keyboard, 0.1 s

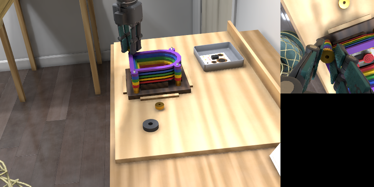R -71 517 1103, 0 100 0, 84 0 -54, 22. Camera 640, -4 54 84, 100 8 0

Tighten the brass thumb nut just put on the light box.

> e13 x9
